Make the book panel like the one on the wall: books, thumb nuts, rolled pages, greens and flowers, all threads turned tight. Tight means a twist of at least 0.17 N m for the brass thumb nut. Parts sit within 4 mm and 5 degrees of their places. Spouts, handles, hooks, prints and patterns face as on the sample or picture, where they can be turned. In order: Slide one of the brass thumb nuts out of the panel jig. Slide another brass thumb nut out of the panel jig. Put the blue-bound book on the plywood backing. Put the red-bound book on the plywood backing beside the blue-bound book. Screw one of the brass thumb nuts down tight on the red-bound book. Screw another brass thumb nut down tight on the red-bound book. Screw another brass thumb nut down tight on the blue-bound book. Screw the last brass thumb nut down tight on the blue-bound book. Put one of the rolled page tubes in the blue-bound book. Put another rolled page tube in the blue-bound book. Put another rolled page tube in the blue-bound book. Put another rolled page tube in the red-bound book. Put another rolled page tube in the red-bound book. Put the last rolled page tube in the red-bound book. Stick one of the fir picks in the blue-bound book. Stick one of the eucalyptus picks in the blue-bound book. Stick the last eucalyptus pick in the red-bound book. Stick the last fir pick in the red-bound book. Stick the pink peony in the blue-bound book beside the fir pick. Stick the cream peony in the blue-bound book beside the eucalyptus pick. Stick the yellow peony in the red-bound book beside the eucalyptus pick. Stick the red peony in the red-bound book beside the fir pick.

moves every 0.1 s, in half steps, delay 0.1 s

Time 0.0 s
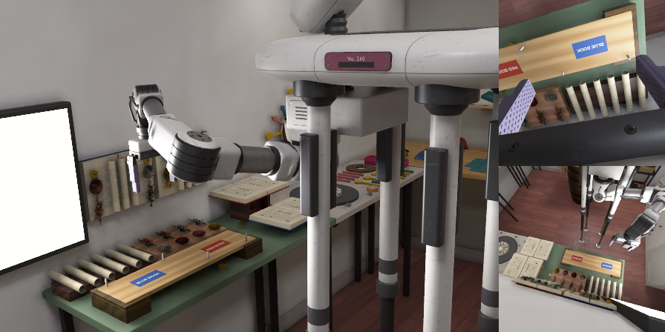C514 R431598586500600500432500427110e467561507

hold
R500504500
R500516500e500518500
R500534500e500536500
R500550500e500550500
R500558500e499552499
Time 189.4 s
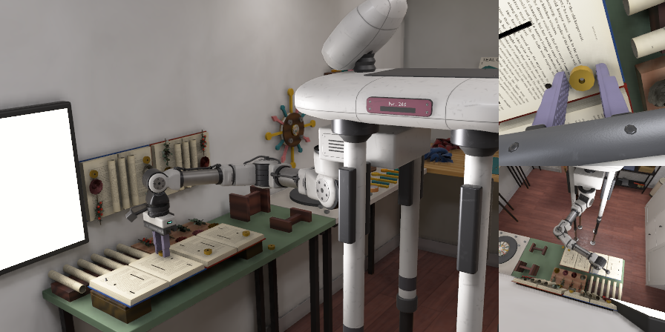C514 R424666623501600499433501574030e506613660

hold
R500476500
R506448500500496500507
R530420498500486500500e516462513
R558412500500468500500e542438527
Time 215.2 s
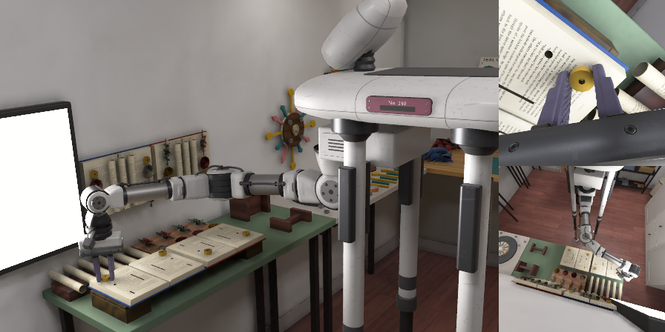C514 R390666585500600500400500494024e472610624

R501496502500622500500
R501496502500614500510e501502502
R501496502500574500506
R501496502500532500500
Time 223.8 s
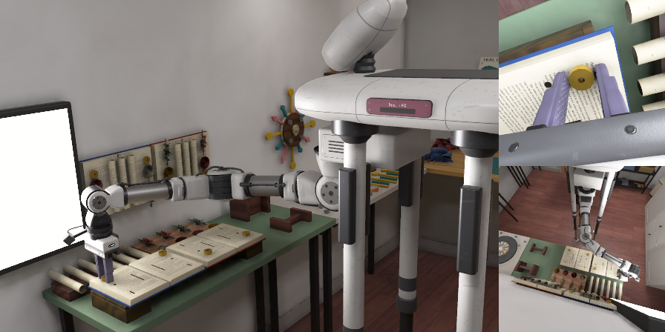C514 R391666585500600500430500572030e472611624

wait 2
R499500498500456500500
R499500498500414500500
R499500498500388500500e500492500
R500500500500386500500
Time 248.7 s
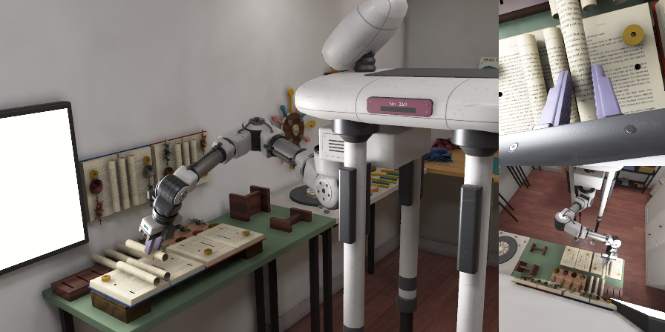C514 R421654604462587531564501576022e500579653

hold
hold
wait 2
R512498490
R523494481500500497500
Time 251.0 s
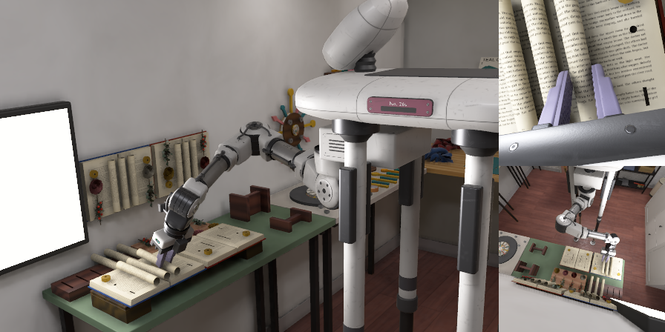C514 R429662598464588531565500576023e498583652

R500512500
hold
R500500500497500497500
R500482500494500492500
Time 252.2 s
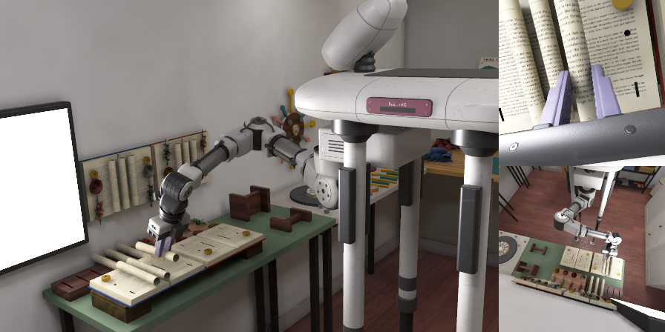C514 R429654599471592525565500576022e501579653

R500532500
R502538499501500502500
R501530502
R501524502
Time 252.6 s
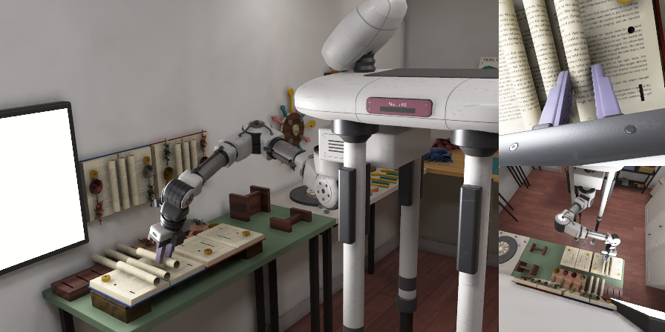C514 R429660598470592526565500576022e500582653

R500522500
R500522500
R500520500500500500500
R500516500
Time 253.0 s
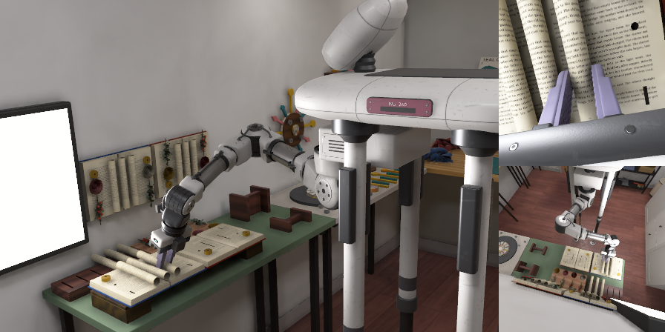C514 R429663598469592526565500576022e499584653

R500512500
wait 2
R500508500499500498510
R500508500499500498503
hold
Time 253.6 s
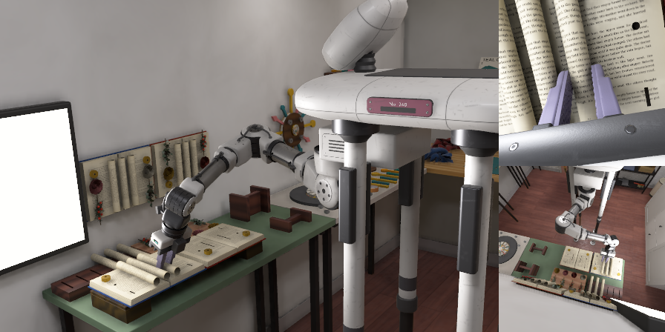C514 R429664598469591526565500576022e499585653

hold
hold
hold
R500488500
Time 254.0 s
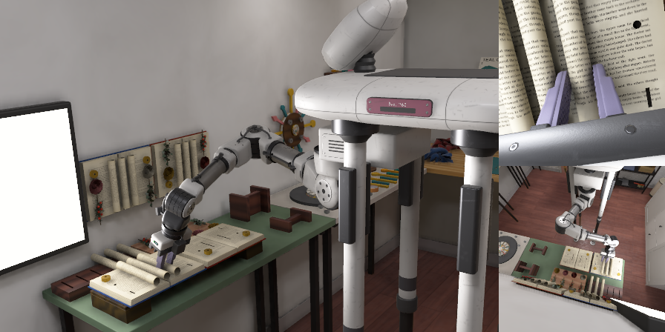C514 R429665598470592526565500576025e499585653

R500468500e507476499
R494456505503500503500
R482458516505500506500
R473474523508500509500
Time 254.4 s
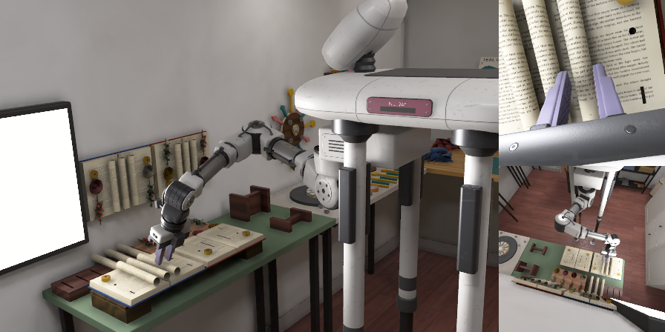C514 R428659599468591526565501576025e500582653

R468492530509500511500
R474502522508500509500
R486504512
hold
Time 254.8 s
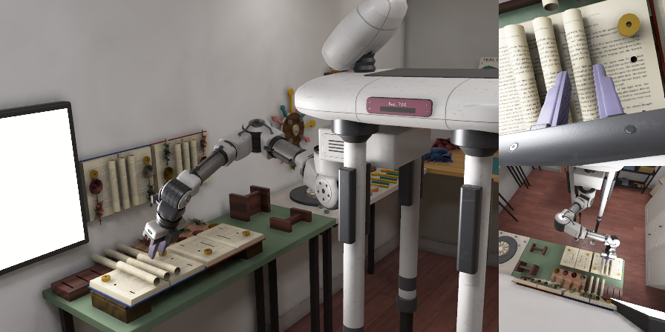C514 R423657604463588531565500576025e500581653

hold
R500500500500500500481
hold
hold
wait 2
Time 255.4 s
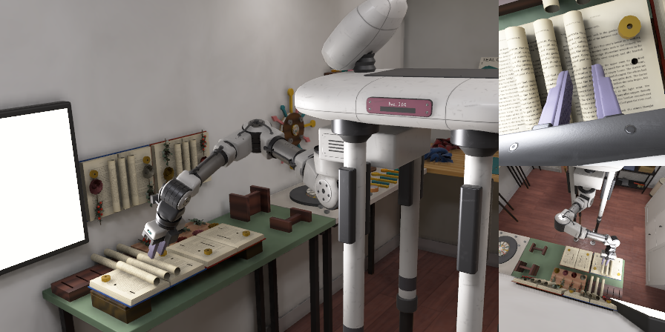C514 R422657604463587531565500576015e500581653

hold
R500504500
R500510500
R500516500
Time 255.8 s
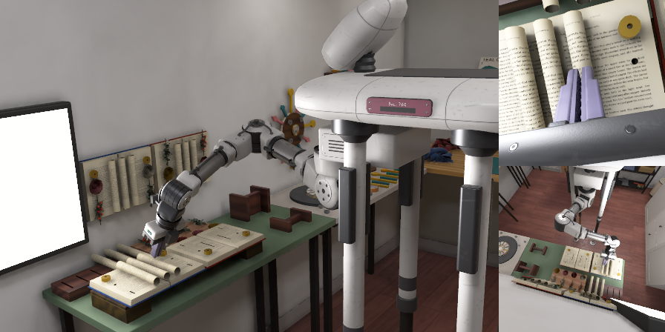C514 R422658604463587531565500576002e500581653

R500518500
R500516500
hold
hold
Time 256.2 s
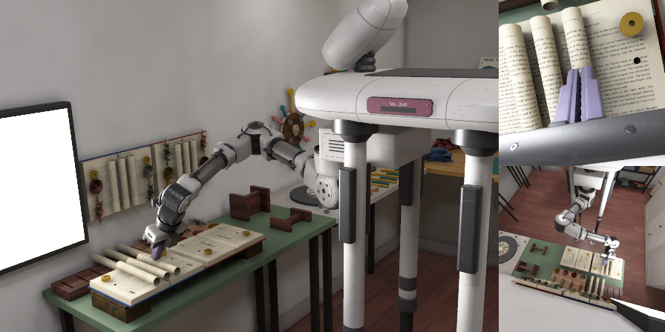C514 R422660604462587531565501576002e499582653

R495490504499500498528e504488499
R483474511
R449472533
R418484552
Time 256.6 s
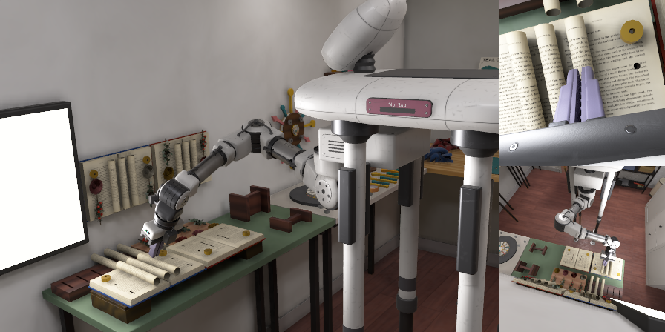C514 R420657605463587531565501576002e500581653

R397494564500498500500e477516488
R392496568e472514482
R394494570
R398496566
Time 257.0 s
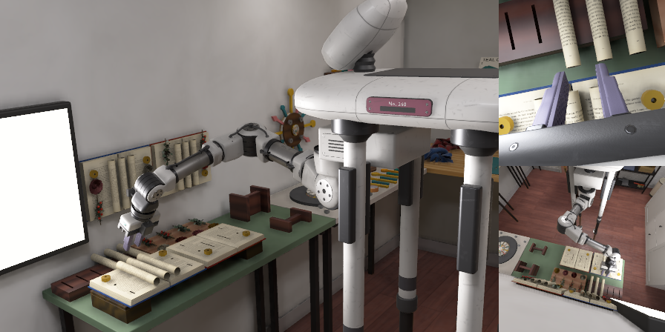C514 R397655620463587531564500577030e494584649

R418496552
R442498537
R470498517
R488498508
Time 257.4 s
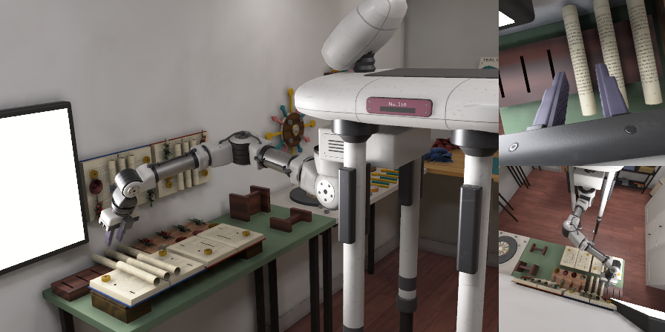C514 R385655628462587531564500577030e490588646

hold
hold
hold
R494518502e493506495
R487538506e488518492
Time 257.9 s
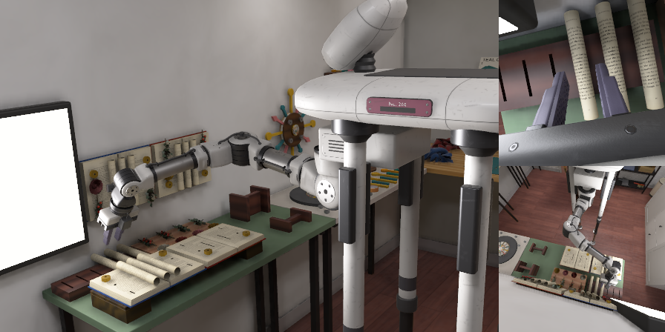C514 R384655628462587531564500577030e489589646

R478560508e481532487
R475566511e480538486
R481562508
R490550506501500502500
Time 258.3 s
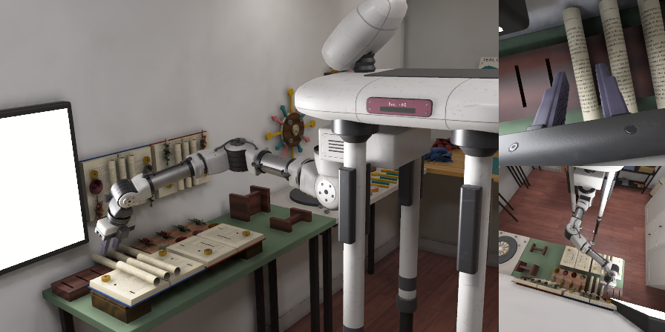C514 R381665629462587531564500577030e486594643

R496540501
R500532500500500500497
R502520499500500500496
R500508500
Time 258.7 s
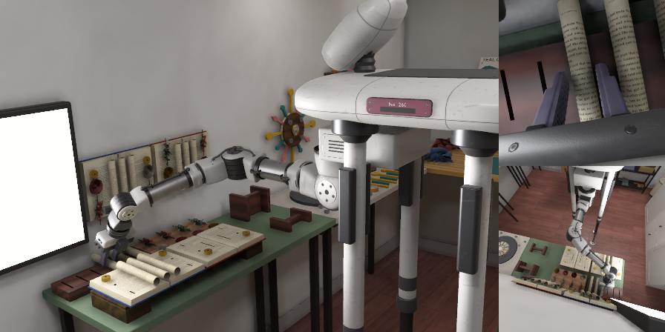C514 R380674630462587532564500577030e484600642

R500500500500500500497
R500500500
R500500500500500500497
hold
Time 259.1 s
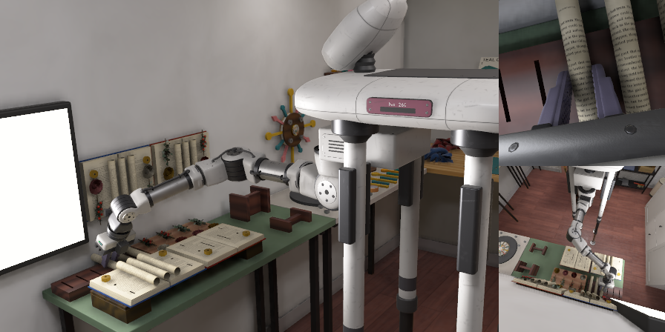C514 R380675630462587532564500577023e484600642

hold
R500498500
R500486500
R502472499
R507454496499500498500
R518444493496500495500e513464510
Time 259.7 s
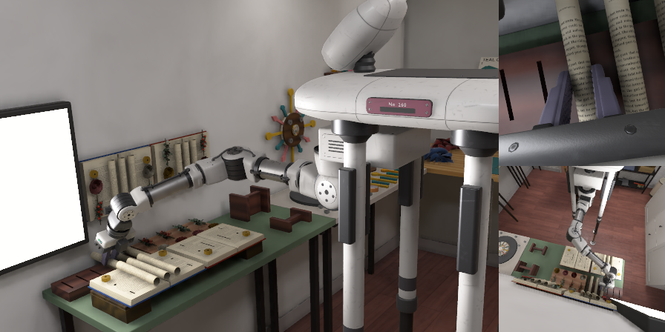C514 R380672630462587532564500577022e485599643

R530434485494500492500e519456513
R543434476492500491500e520454514
R566450473492500491500e537460529
R590474476494500492500e549466539
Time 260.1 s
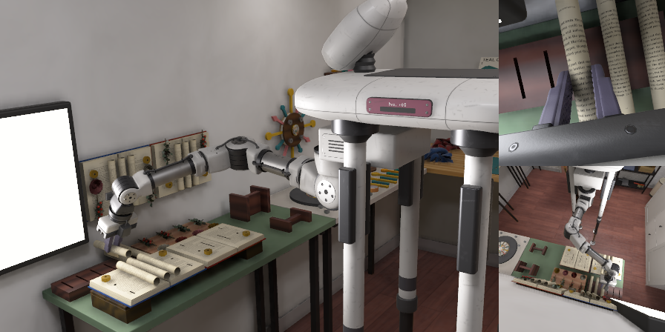C514 R385660627465589528564500577022e488591645

R609490502497500497500e575470557
R618496528501500502500e594470564
R623498545503502503500e608474565
R624500547503502503500e612476557
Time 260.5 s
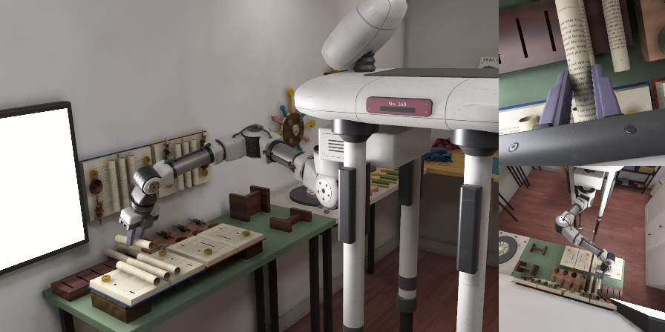C514 R408656628467590527564501577022e507583659

R622500548503500503500e618476549
R624500550504500505500e624478541
R624500550e628480533
R624500547503500503500e630482523
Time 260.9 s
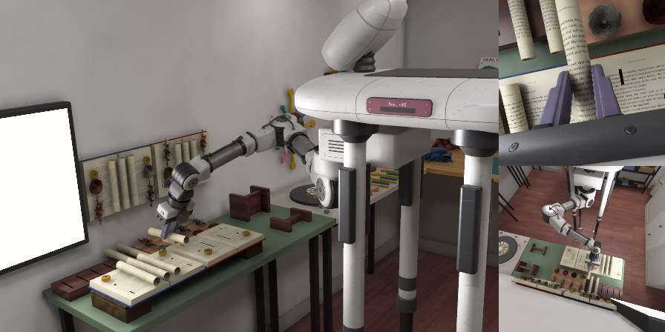C514 R429655636464589528564501576022e525579666

R621500547503500503500e635482514
R614500545503500503500
R591500536504500502500
R563500525e578510499
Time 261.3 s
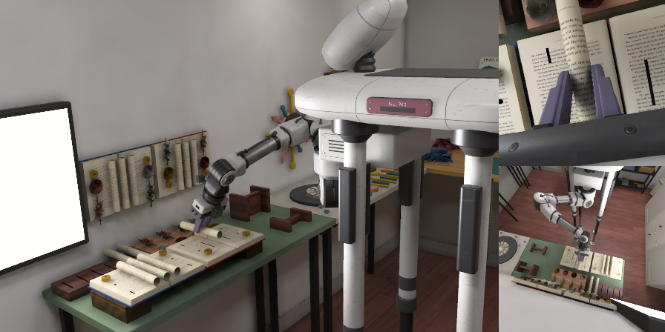C514 R453655645462588530564502576022e552576669

R532500512e541516502
hold
hold
R500502500
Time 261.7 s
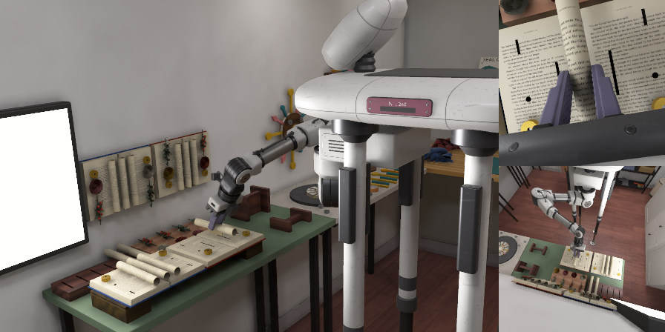C514 R462655648461587531564502577022e563578669

hold
R500508500
R498522501
R498532501
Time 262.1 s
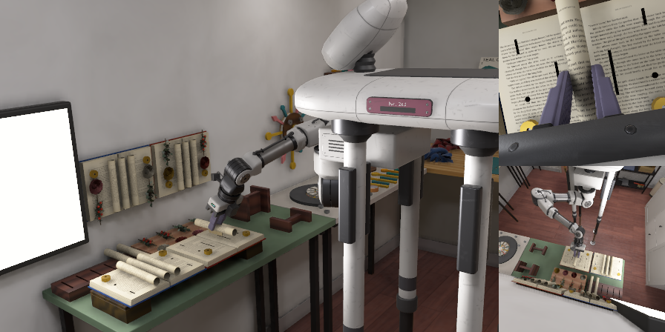C514 R462655648462587531564501576022e563578669

R498532501
R500526500
R500522500
R500520500
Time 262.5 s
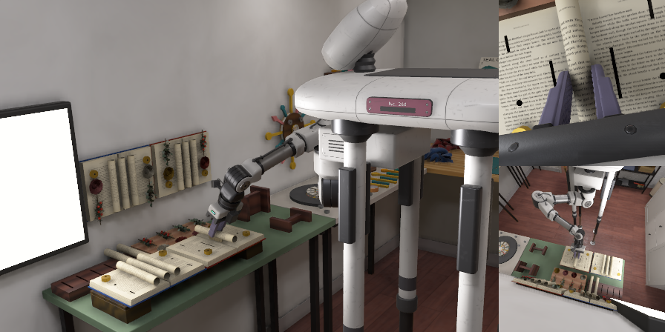C514 R462661649462587531564502576022e561582670

R500520500
R500518500
hold
hold
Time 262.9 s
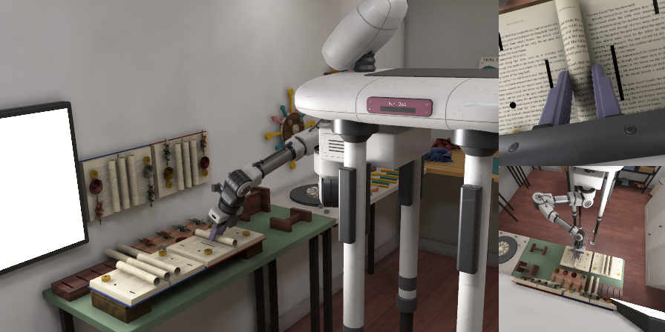C514 R462664649461587531564501577022e560584671

R500510500497502500503
hold
hold
R500508500499500498500
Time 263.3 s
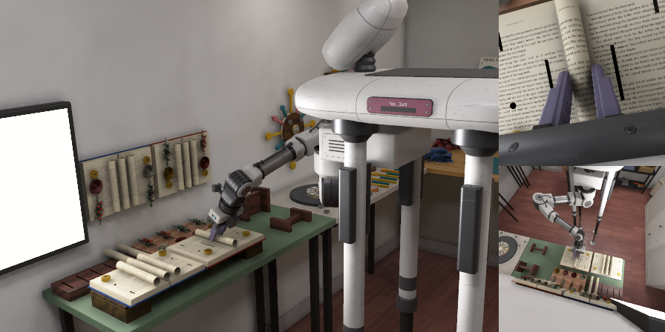C514 R462664649461587531565502576023e561584671

hold
hold
R500498500
R500480500
R497458503
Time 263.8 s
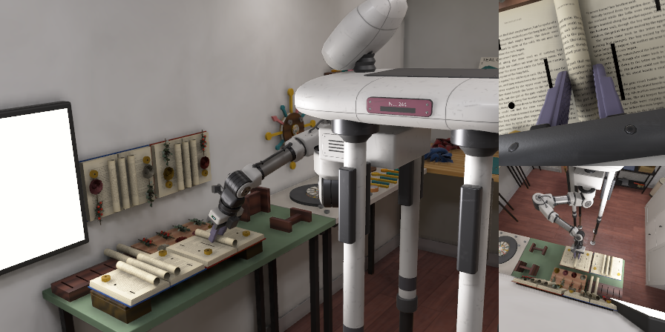C514 R462665648462587530565502576025e560585671

R480442517
R457442529500500500505
R424458525e442478497
R399476508
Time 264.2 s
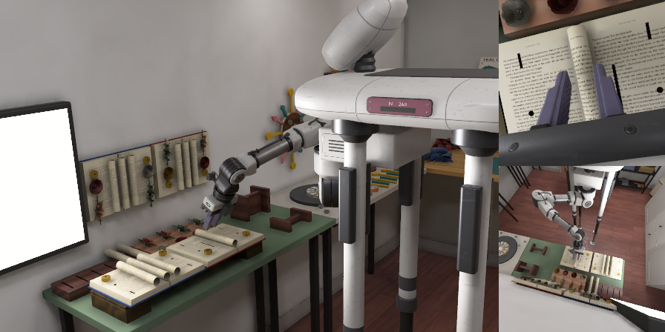C514 R456654652462587531565502576025e560579670

R382492488
R377500473
R378504465
R378506462e379516475
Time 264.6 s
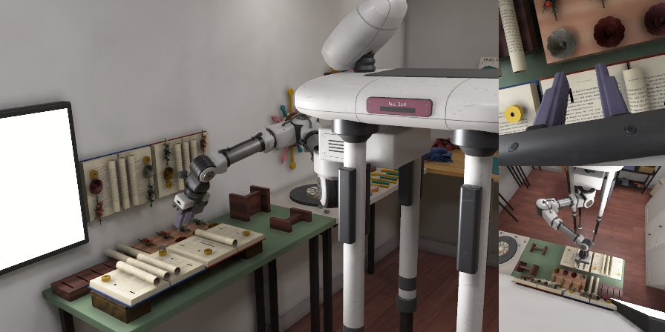C514 R433653650462587531565501576030e539580669

R378506462
R379504463
R382504464
R391504467
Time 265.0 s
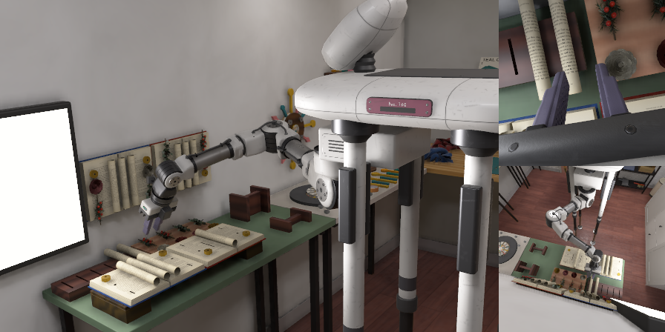C514 R409654642462587531565501576030e515584663

R414504473e427516457
R440504482e450506466
R469502492e474504482
R487500498
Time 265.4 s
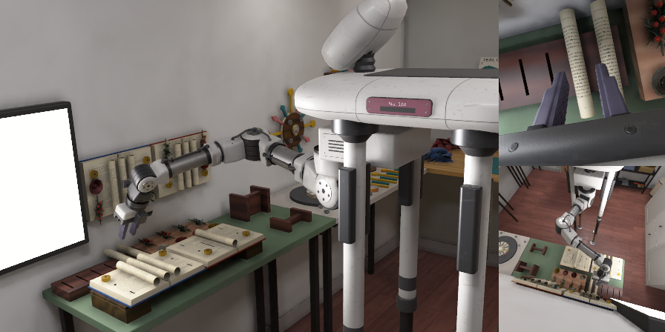C514 R393655637462587531565501576030e498588653

hold
hold
hold
R493518504500498500500
R487538506
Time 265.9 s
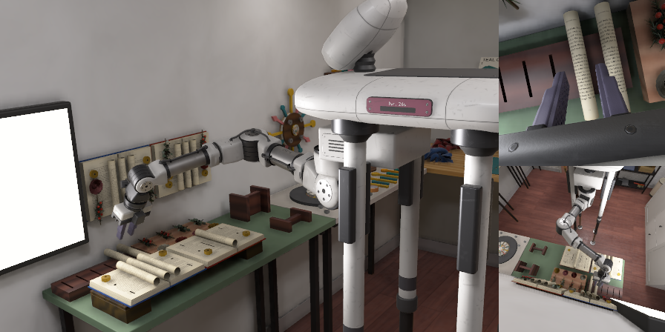C514 R392655637462587531565501576030e498588653

R479560510
R477566509
R482562507e480532488
R488550505
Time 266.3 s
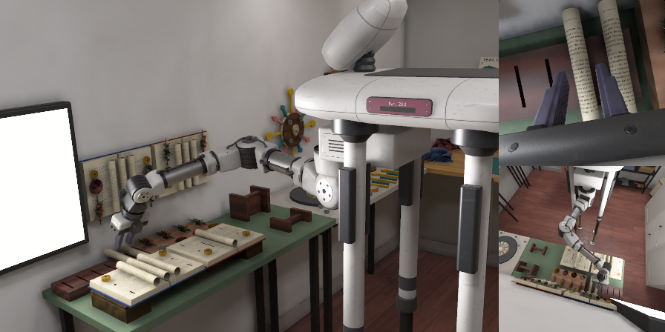C514 R389665639462587531564501577030e495595652

R497538503
R500534500500500500497
R500522500500500500496
hold
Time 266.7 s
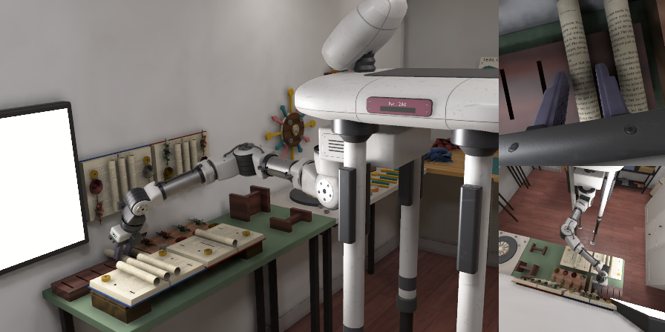C514 R388674639462587531564501577030e493599651

hold
hold
R500500500500500500497
hold
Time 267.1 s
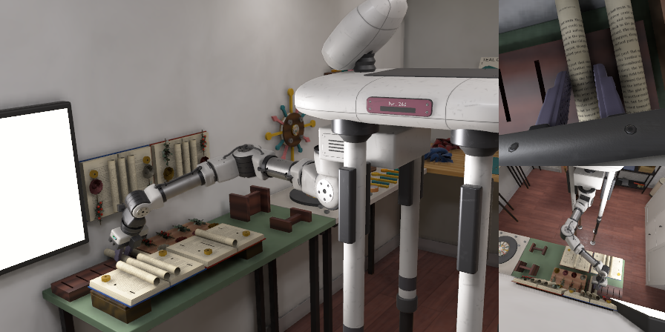C514 R387675639462587531564501577023e493600651

R500500500500500500497
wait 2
R500496500
R500484500
R500468500
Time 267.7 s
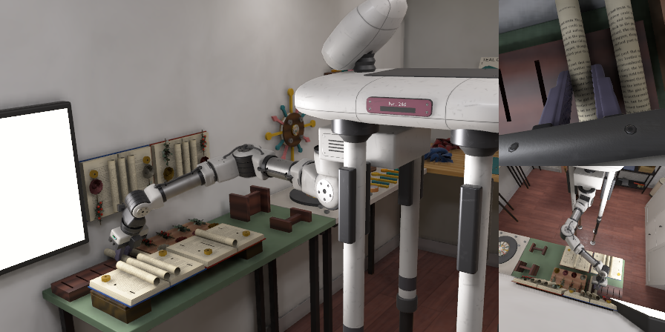C514 R387674639462587531564501577022e493600651

R503446500
R509430498e512458505
R525418495e523448512
R547422497e541446523
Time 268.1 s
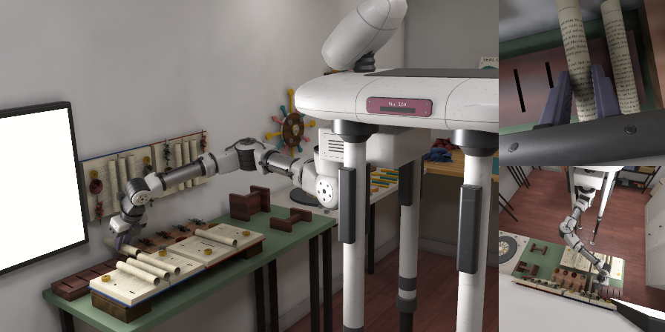C514 R388663639462587531564501577022e494595652

R586448503e570454542
R620480505e595462553
R640502507e609470554
R643504507e615474549
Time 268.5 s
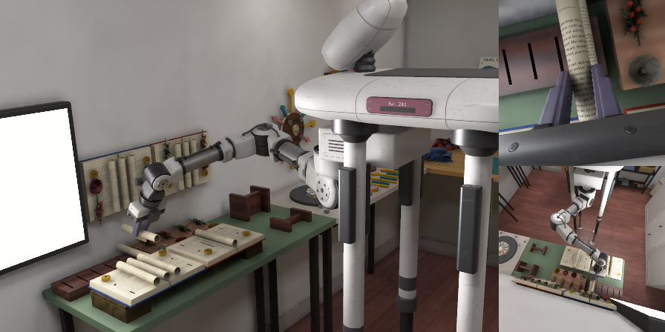C514 R407654639461587531564501577022e507585659

R643504507e616476540
R643506507e619478532
R640506507e623480524
R634504506e621482515
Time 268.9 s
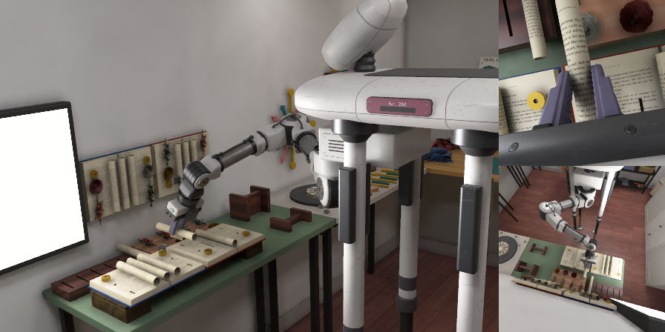C514 R435654641461587531564502577022e530580667

R609502504
R578502505
R541504502
hold
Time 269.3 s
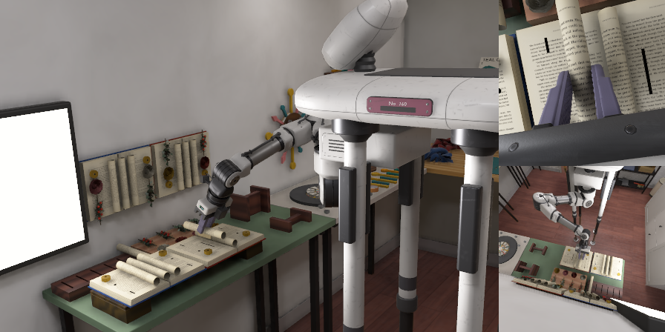C514 R455655642461587530564502577022e552577669

hold
hold
hold
R500514500
R498530501
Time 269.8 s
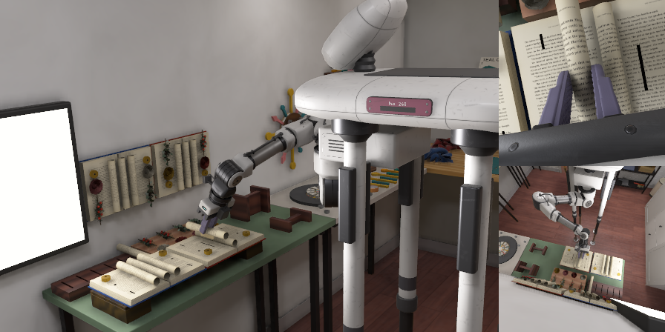C514 R456655642462587530564502577022e552577669

R498534501
R500528500
R502524499
R502522499
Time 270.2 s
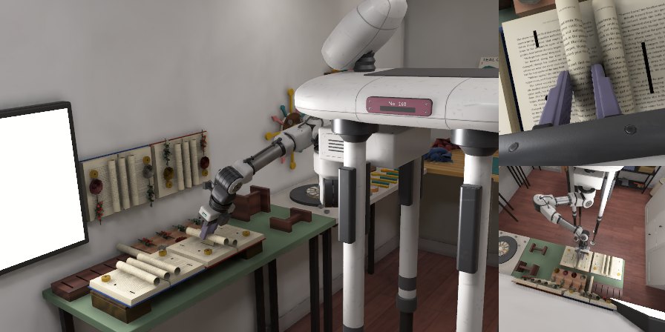C514 R456660642462587530564502577022e551581670

R500520500
R500520500
hold
R500508500
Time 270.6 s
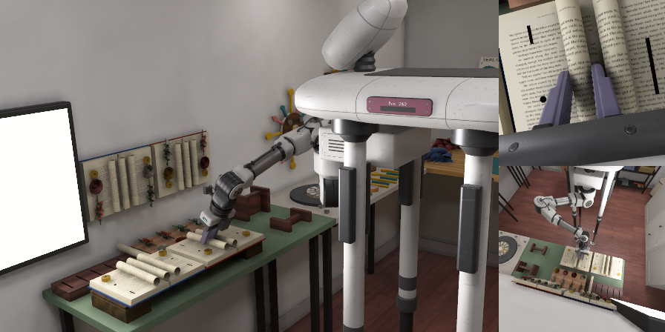C514 R456664642461587530564502577022e550583671

hold
hold
R500508500499500498503
hold
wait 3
